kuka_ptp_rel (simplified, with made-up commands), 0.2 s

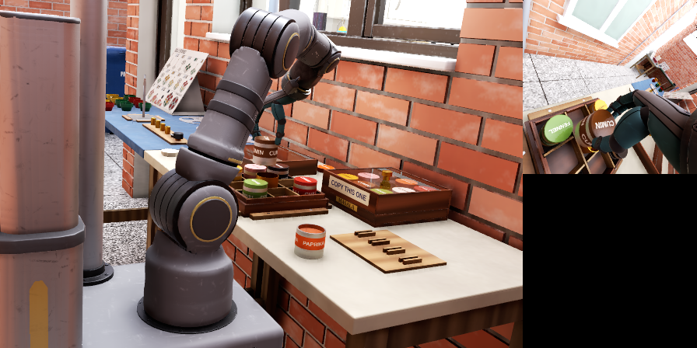R joints -6 19 35 84 26 71 -80, 350 330 954, 0 0 -100, -39 92 0, 44, tips 12 11 104, 18 68 105, 4 67 105. Torso joints 400. Base. Camera -225 -713 1175, 46 85 -25, 88 -46 9

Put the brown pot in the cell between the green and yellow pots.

PTP_REL {A1 -2.61, A2 3.60, A3 1.17, A4 -3.70, A5 -2.42, A6 3.48, A7 -2.50}
GRIP(29.0)
